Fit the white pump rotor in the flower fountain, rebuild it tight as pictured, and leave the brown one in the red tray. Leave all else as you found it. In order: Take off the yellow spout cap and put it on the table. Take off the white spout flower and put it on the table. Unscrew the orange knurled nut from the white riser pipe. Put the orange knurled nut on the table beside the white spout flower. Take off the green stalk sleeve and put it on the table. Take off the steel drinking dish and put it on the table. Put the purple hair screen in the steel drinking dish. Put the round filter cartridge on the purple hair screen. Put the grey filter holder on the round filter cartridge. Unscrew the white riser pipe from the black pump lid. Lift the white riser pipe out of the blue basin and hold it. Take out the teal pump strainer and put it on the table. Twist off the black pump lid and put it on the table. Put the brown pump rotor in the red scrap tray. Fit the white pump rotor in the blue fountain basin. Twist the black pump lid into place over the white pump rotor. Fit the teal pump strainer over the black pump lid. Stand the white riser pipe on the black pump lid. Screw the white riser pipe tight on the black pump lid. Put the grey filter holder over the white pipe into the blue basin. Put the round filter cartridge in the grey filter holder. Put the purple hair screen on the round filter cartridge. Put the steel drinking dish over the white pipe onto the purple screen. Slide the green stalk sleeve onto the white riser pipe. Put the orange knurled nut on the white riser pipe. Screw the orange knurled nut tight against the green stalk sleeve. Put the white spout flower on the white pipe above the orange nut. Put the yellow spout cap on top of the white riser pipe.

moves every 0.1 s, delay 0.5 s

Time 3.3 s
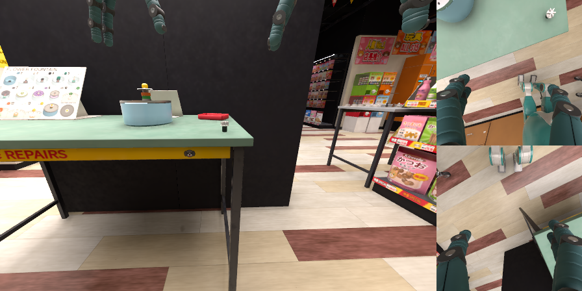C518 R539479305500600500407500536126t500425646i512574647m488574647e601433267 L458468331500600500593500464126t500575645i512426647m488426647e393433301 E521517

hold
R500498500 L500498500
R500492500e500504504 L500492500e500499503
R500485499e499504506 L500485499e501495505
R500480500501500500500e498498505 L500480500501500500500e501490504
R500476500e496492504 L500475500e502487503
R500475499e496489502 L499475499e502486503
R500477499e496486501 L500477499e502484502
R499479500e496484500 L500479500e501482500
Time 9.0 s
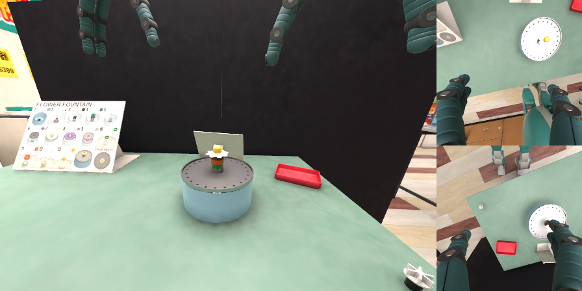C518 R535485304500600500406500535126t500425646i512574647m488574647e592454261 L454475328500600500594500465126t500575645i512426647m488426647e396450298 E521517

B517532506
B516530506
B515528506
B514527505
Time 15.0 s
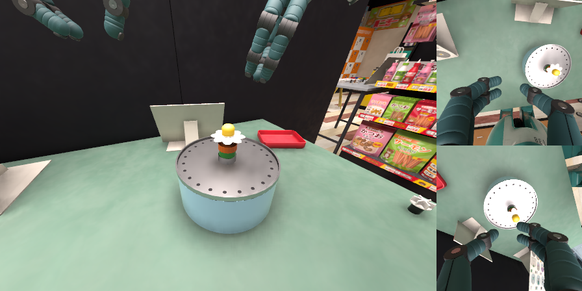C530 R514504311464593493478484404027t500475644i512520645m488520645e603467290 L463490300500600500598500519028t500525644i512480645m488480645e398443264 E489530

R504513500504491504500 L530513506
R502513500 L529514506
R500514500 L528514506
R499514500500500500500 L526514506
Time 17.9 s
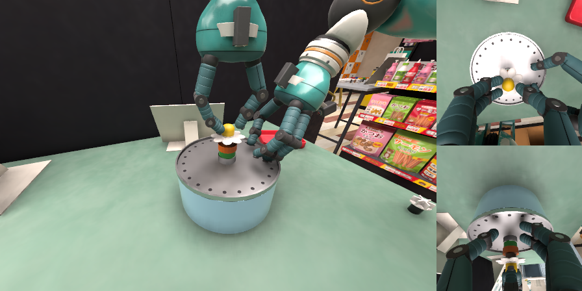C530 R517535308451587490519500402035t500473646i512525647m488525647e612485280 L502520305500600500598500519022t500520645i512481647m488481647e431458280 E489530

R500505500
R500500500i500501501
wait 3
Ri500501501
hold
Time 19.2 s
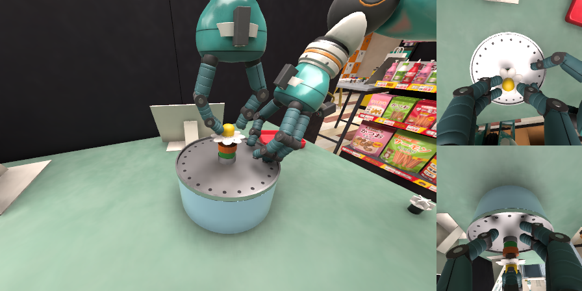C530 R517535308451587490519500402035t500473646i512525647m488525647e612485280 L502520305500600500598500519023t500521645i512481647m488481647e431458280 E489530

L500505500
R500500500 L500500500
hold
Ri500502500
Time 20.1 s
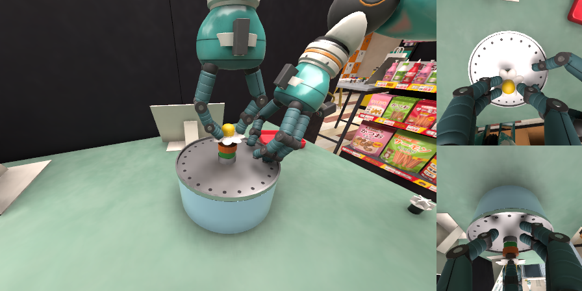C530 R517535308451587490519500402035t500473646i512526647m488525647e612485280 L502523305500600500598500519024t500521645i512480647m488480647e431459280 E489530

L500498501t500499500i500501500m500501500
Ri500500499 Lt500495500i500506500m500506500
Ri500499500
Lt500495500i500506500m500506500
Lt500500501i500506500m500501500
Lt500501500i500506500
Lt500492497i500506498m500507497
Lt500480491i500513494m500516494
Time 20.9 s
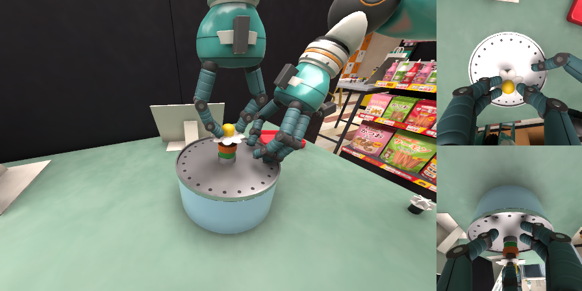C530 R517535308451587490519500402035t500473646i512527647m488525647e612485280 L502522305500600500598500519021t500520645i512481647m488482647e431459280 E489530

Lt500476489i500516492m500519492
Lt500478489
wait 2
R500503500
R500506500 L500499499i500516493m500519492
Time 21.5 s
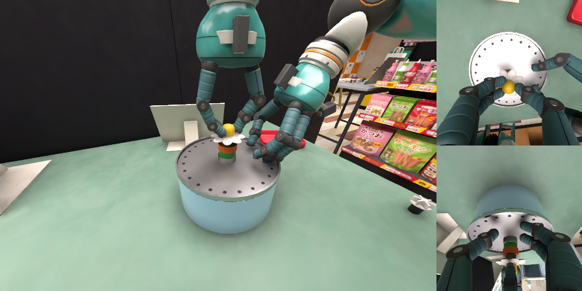C530 R517535308451587490519500402035t500473646i512526647m488525647e612485280 L502522305500600500598500519012t500516645i512488647m488486647e431459280 E489530

R500506500 L500497500
L500495500t500475487i500518491m500521491
L500493500t500473485i500521489m500523489
L500495500t500471484i500522489m500525488
L500496500i500522489
L500496501
Ri500500502 L500495501
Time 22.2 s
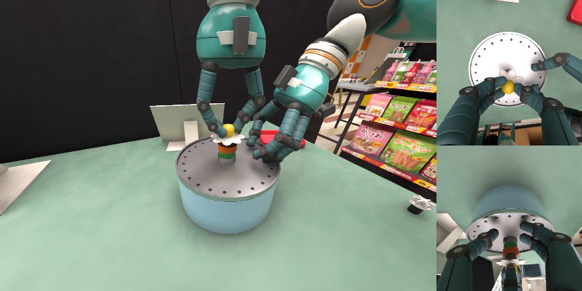C530 R517535308451586490519500402035t500473646i512526646m488525647e612486280 L502522306500600500598500520011t500515645i512488647m488486647e431459280 E489530

L500494501
L500493501
L500493501
Ri500501502 L500495500
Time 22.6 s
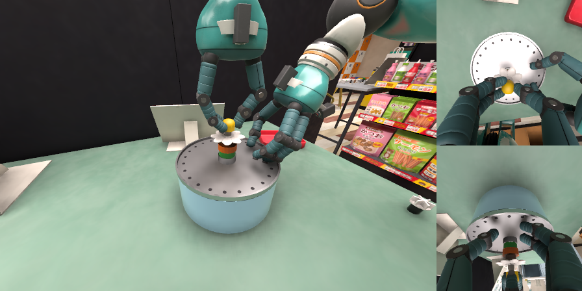C530 R517535308451587490519499402035t500473646i512525646m488525647e612486280 L502520305500600500598500519010t500514645i512488646m488486647e431458280 E489530

hold
hold
hold
R500496500 Lt500474486i500520490m500524489
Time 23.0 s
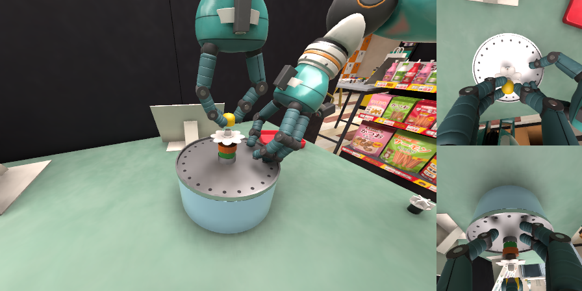C530 R517535308451587490519499402035t500473646i512525646m488525647e612486280 L502517305500600500598500519010t500514645i512488646m488486647e431456280 E489530

R501486500500502499500t500496500i500505502m500504500 Lt500476487i500518491m500522490
R507476502496510495500t500490500i500511500m500510500 L497495497t500477488i500517492m500521491
R517473504491521491500i500509499m500510500 L492492491t500478489i500516492m500520491
R530476506489530487500 L483500482i500516493m500520492
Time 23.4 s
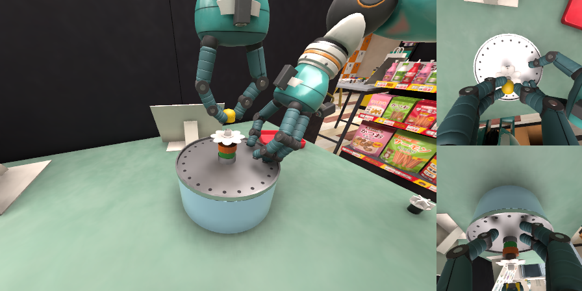C530 R517535308451587490519499402035t500473646i512525646m488525647e612485280 L502516305500600500598500519010t500514645i512488646m488486647e431455280 E489530

R541481508488536484500i500502499 L476511474t500479490m500519492
R546484509488537485500 L473519470i500515493
R547486509490537485500 L472523468t500480490
R548488509492539485500 L472526468
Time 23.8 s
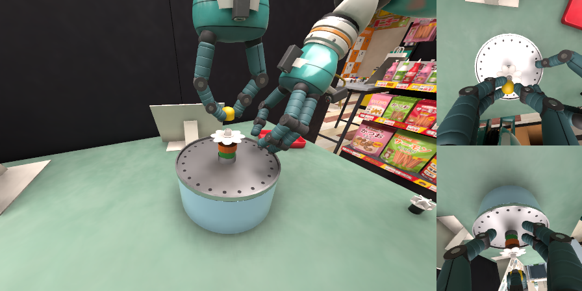C530 R519528309455589491508494401047t500468646i512532648m488531647e612482281 L501514304500600500598500519010t500515645i512488646m488486647e431455280 E489530

R547489509494539485500 L473528470
R544491509496538486500e508480489 L474531472
R538493508498536487500 L477534475
R526495506500529490500 L484536482
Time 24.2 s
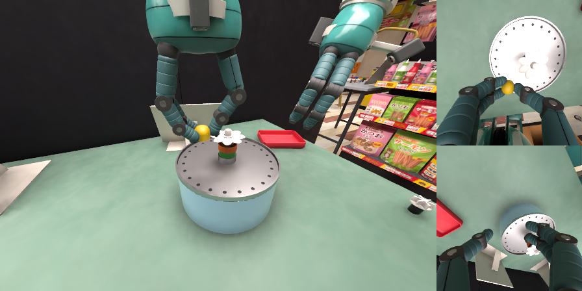C530 R538520312472596495453482414055t500464646i512535647m488535647e618470278 L491520293500600501598500519011t500515645i512488646m488486647e419456277 E489530

R513498503501520493500 L491536489
R505499501500510496500 L496534495
R501500500500503499500 L499531499
L500527500e504514501
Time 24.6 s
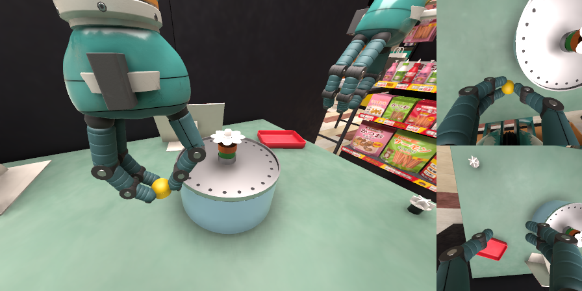C530 R559515316492600498410492456055t500464646i512535647m488535647e622461272 L479533280500600500598500520011t500515645i512488646m488486647e406463273 E489530

L500522500
L500515500
L500510500
L500506500
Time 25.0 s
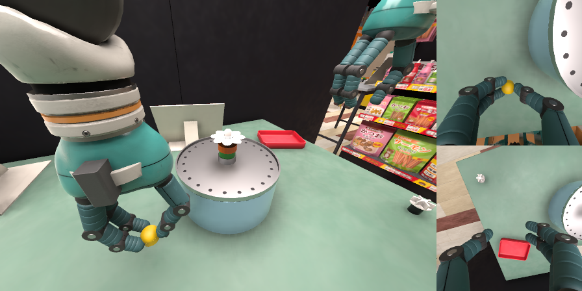C530 R564514318500600500402500481055t500464646i512535647m488535647e623459271 L475549275500600500598500520011t500515645i512488646m488486647e402472270 E489530

hold
L500501500
hold
L500500500
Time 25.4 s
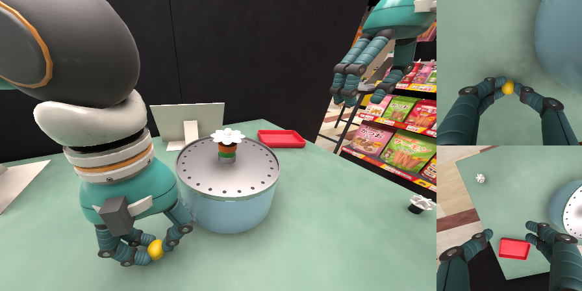C530 R564514318500600500402500481055t500464646i512535647m488535647e623458271 L475557275500600500598500519011t500515645i512488646m488486647e403478270 E489530

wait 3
Lt500483493i500513495m500516494
Lt500493497i500505498m500507498
Lt500501500i500499500m500499500
Lt500502500i500498500m500498500
Lt500502500i500497500m500497500
Lt500503500i500496500m500496500
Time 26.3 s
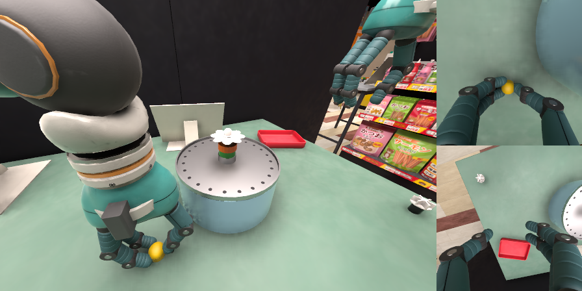C530 R564514318500600500402500481055t500464646i512535647m488535647e623458271 L475557275500600500598500519011t500515645i512488646m488486647e403478270 E489530

Lt500505500i500493500m500494500
Li500494500m500494500
Lt500502500m500494500
hold
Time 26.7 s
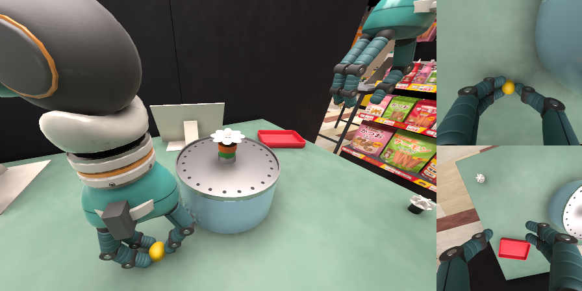C530 R564514318500600500402500481055t500464646i512535647m488535647e623458271 L475557275500600500598500520015t500517645i512487647m488485647e403478270 E489530

hold
L500495500
L500488500
L500481500m500502500
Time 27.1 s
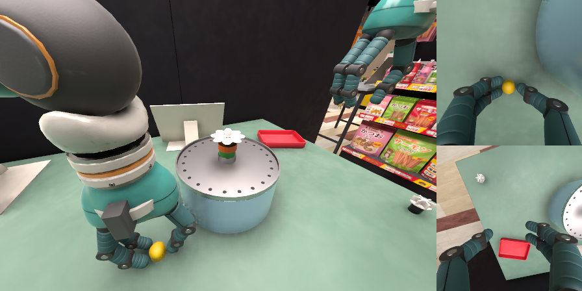C530 R564514318500600500402500481055t500464646i512535647m488535647e623458271 L475557275500600500598500520024t500522645i512481647m488480647e403478270 E489530

L500476500
L500473500
L500473500
L500473500m500501500
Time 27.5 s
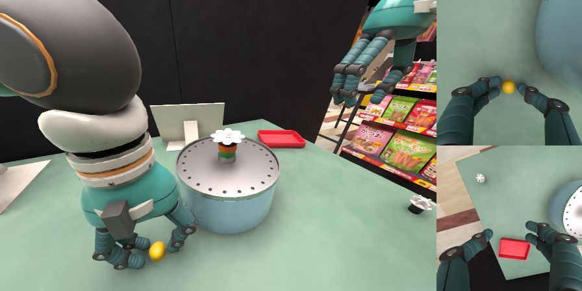C530 R564514318500600500402500481055t500464646i512535647m488535647e623459271 L475557275500600500598500520027t500522645i512479647m488476647e403478270 E489530

L500473501t500503500i500497500m500498500
L501472501t500511500i500489500m500489500
L502471501t500519500i500481500m500481500
L507471508t500519500i500481500m500481500
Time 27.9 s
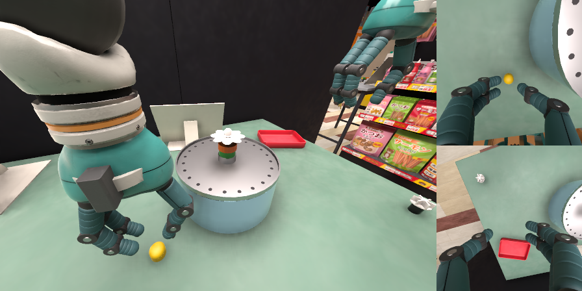C530 R564514318500600500402500481055t500464646i512535647m488535647e623458271 L475547275500600500598500520027t500522645i512479647m488478646e402472270 E489530

L514471516e514480507
L520476522
L524480527
L526484530
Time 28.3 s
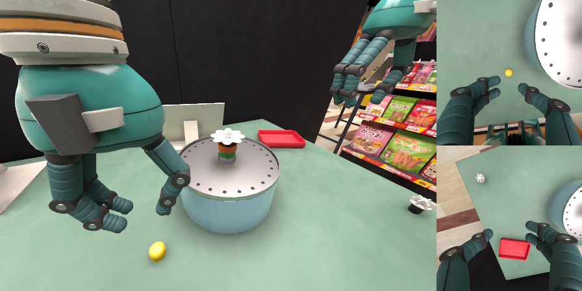C530 R564514318500600500402500481055t500464646i512535647m488535647e623458271 L475534276500600500598500520033t500526645i512476647m488476647e401464270 E489530

L526487530
L527490530
L527493530
L524498528
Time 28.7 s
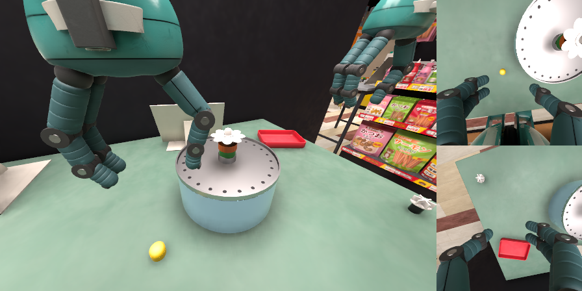C530 R564514318500600500402500481055t500464646i512535647m488535647e623458272 L481522282500600500598500519069t500544645i512458647m488458647e407456273 E489530

L520502523501500500500
L513506515
L506509508
R500500500 L502507503
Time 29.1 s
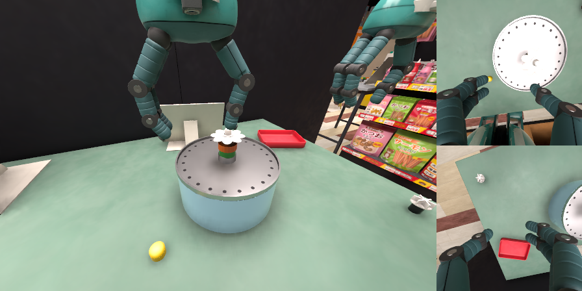C530 R564514318500600500402500481055t500464646i512535647m488535647e623458272 L493516295500600499598500519070t500544645i512457647m488457647e420454278 E489530

hold
hold
L500510499t500497500i500502500m500503500
L500518498m500502500
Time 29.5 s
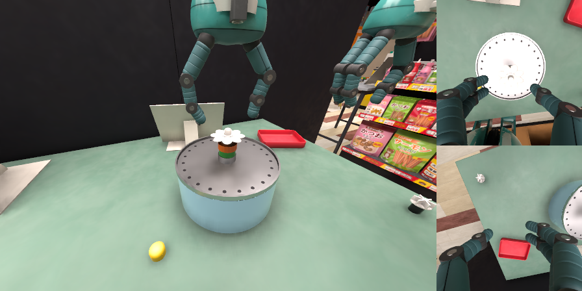C530 R564514318500600500402500481055t500464646i512535647m488535647e623458271 L501516305500600500598500519070t500544645i512457647m488457647e431455280 E489530

L500518498t500493500i500505500m500505500
L500513499t500498500i500501500m500501500
L500507500t500501500i500501500
Lt500502500
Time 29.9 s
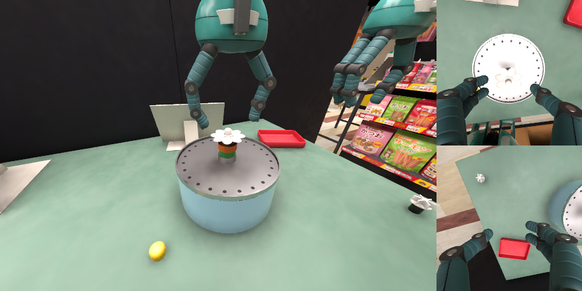C530 R564514318500600500402500481055t500464646i512535647m488535647e623458271 L502518306500600500598500519070t500544645i512457647m488457647e431456280 E489530

hold
Lt500496500i500504500m500504500
Lt500495500i500505500m500505500
Lt500495500i500505500m500505500
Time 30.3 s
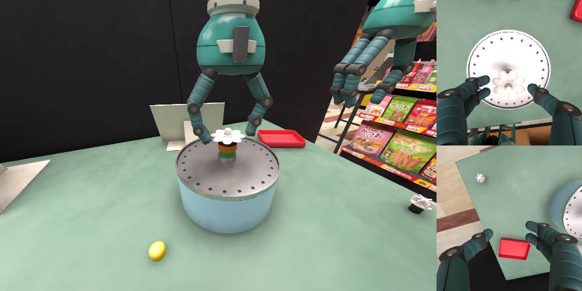C530 R564514318500600500402500481055t500464646i512535647m488535647e623458271 L502525305500600500598500519062t500539646i512460647m488460647e431460281 E489530

Lt500495500i500505500m500505500
Lt500495500i500505500m500505500
Lt500500499i500501500m500501500
Lt500497499i500502499m500502499
Lt500493499i500505499m500504499
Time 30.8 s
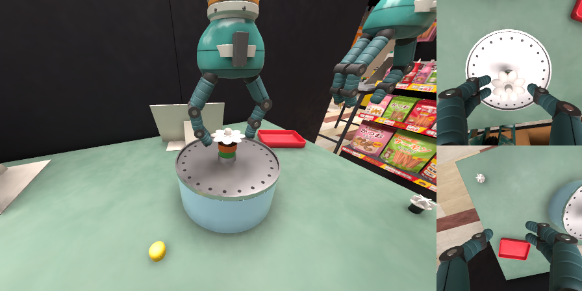C530 R564514318500600500402500481055t500464646i512535647m488535647e623458271 L502525305500600500598500519059t500538646i512463647m488463647e431460281 E489530

Lt500492499m500505499
L500499500
L500497500i500505499
L500495500
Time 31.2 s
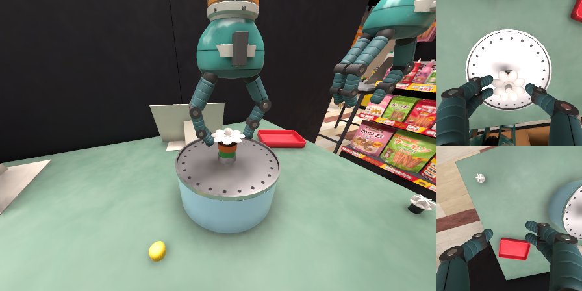C530 R564514318500600500402500481055t500464646i512535647m488535647e623458271 L502525305500600500598500519054t500536645i512465647m488465647e431460281 E489530

L500494500
L500494500
L500496500
hold
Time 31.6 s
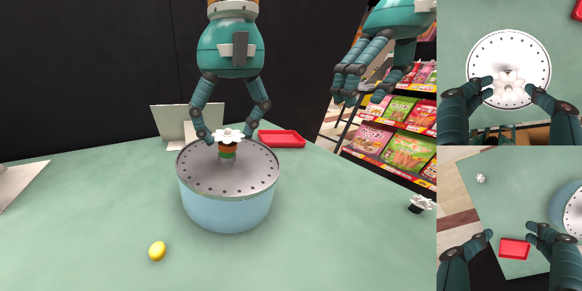C530 R564514318500600500402500481055t500464646i512535647m488535647e623458271 L502525305500600500598500519052t500535645i512466646m488466646e431460281 E489530

hold
L500490500
L498480499
L486480493
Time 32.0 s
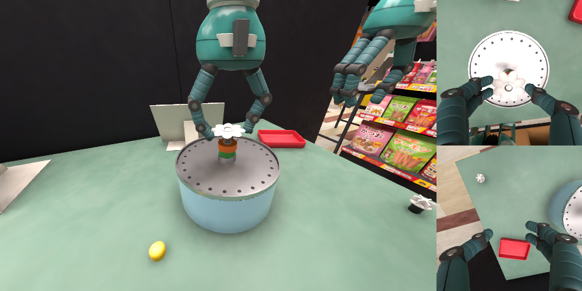C530 R564514318500600500402500481055t500464646i512535647m488535647e623458271 L502523305500600500598500519052t500535645i512466646m488466646e431459281 E489530

L472487487
L462499482
L457511479
L455519478
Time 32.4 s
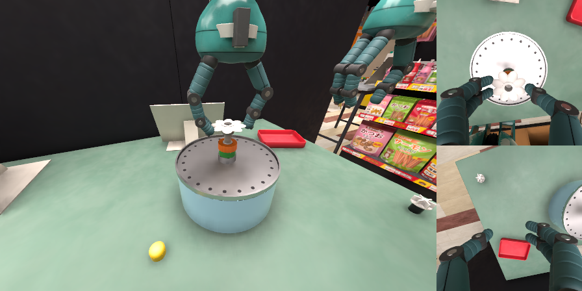C530 R564514318500600500402500481055t500464646i512535647m488535647e623458271 L502519305500600500598500519052t500535645i512466646m488466646e431458280 E489530

L456522479e457507481
L457525479e460507479
L458526480
L459527480
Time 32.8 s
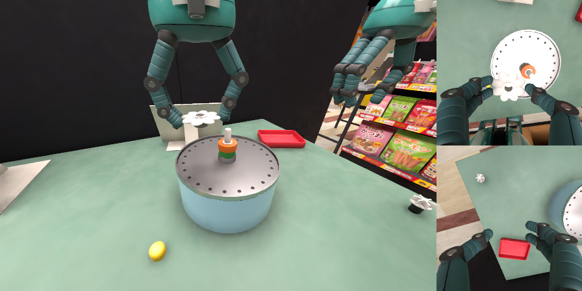C530 R564514318500600500402500481055t500464646i512535647m488535647e623458271 L489516299500600501598500519052t500535645i512466646m488466646e419455278 E489530

L460527481
L460529481
L461531481
L463532482
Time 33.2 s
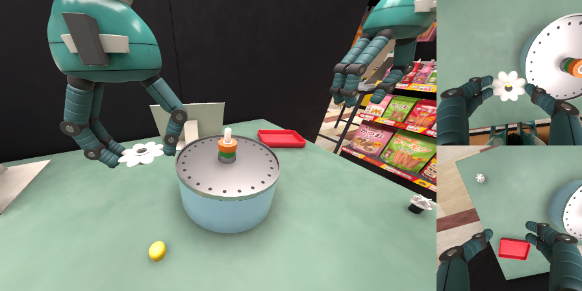C530 R564514318500600500402500481055t500464646i512535647m488535647e623458271 L469526289500600500598500519052t500535645i512466646m488466646e400458269 E489530

L467531485
L476528489
L485524492e494507490
L493518496
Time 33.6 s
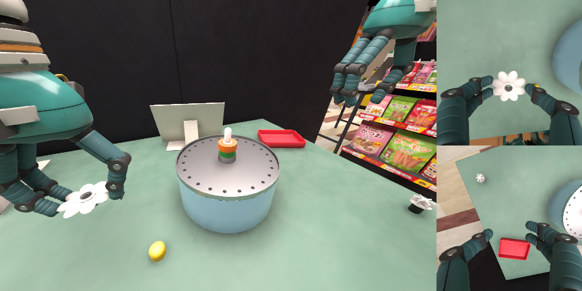C530 R564514318500600500402500481055t500464646i512535647m488535647e623458271 L451539281500600500598500520052t500535645i512466646m488466646e384463257 E489530

L498512500
L500507500
hold
hold
